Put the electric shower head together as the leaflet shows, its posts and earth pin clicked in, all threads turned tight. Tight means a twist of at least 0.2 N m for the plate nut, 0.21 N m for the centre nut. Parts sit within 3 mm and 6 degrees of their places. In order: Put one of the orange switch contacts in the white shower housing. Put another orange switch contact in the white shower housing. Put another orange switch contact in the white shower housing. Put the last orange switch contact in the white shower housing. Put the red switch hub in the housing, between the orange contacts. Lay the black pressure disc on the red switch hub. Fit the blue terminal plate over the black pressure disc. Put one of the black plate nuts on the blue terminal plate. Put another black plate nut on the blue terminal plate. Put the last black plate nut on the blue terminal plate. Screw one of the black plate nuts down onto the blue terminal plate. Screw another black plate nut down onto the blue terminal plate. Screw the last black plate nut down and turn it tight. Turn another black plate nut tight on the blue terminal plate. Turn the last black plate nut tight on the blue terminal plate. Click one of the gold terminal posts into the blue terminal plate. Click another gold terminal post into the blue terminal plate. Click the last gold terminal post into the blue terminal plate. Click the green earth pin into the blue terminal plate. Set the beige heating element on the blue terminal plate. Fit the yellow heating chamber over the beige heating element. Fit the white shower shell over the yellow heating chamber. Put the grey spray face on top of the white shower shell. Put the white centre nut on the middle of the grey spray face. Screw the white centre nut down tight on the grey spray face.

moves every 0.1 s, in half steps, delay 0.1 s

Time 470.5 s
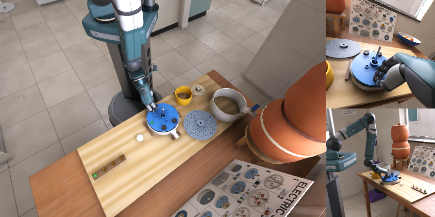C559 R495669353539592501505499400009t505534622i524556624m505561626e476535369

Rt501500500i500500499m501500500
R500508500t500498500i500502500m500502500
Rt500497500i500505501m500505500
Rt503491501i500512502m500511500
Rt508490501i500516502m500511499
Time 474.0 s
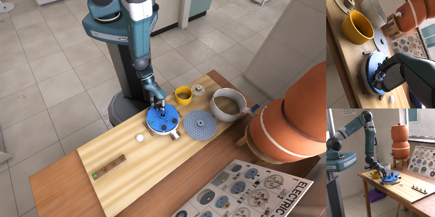C559 R496669353484595474584500446017t514528624i524560626m506561625e481530375

R494504497516528488500t504531488i497483494m499484493
R494504494523540481500
R492502494525546479500
R492502494523546478500t507530488i497485494
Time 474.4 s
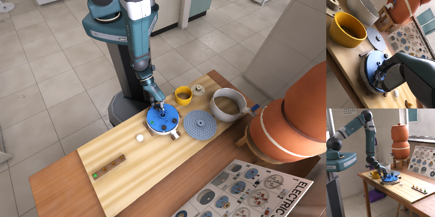C559 R496669353491599490569499428015t513529624i524559626m507560625e479528375

R493504496520548475500
R492502497518548472500
R490502498515546472500
R490504498513546471500t511529489m499483492
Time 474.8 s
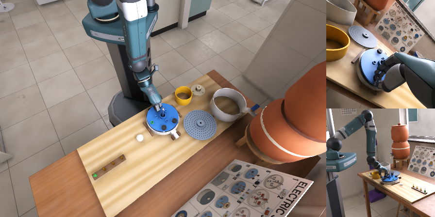C559 R496669353509600503542499409014t509531623i525558625m507561626e477529373

R490504498512546469500
R490504501511544468500t514528489i495485494m498481491
R490506501506542466500
R491506503503534472500t518528489i496485493
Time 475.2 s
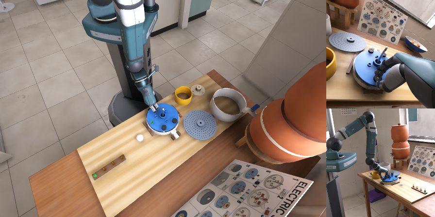C559 R495669352532595503513499401014t506531623i524559626m509562626e476533370

R494506503
hold
R499504501501504499500t519527490i495483493m496481491
Rt520527489
